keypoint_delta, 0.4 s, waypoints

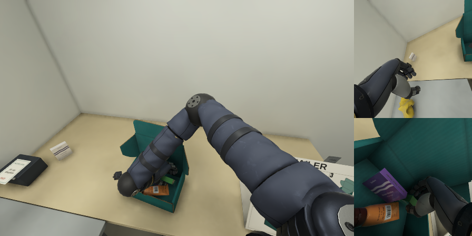R -45 596 346, 39 92 6, 33 -21 92, 34, tips 15 22 125, 21 71 125, 4 71 125, -13 71 121, -28 73 109. L -445 351 153, -1 100 4, 28 4 -96, 31, tips 15 -24 125, 21 -70 125, 4 -70 125, -13 -71 121, -27 -73 109. Base. Head -28 38. Camera 662, 0 61 79, 100 0 0

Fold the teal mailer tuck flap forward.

R492353474492503495476509510t500500500i500500500m500500500r500500500l499500500 L500500500t500500500i500500500m500501500l500500500 B500500500 E501500
